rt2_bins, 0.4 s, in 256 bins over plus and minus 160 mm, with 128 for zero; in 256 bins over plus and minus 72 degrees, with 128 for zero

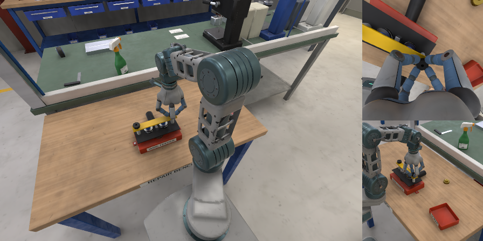R 477 -84 137, 0 -1 -100, -35 -94 1, 23, tips 0 -21 155, 21 0 154, 0 21 154, -22 0 154. Base. Camera 8 126 690, 56 -31 -76, -48 -88 0

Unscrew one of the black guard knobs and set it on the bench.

0 128 128 128 128 128 211 241 128 128 128 128 128 128 128 128 128 128 128 128 128 128 128
